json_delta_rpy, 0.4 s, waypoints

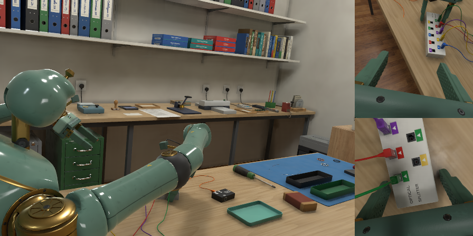R 702 -39 15, -26 22 -94, 64 77 1, 80. L 551 206 140, 58 -58 -57, -71 -71 0, 80. Camera -63 -754 464, 72 67 -19, 69 -72 10

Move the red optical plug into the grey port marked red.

{"right": {"position": {"x": 5.6, "y": -5.0, "z": 29.0}, "rotation": {"roll": -2.3, "pitch": -3.2, "yaw": -1.0}}, "left": {"position": {"x": -0.3, "y": -0.2, "z": -0.1}}}
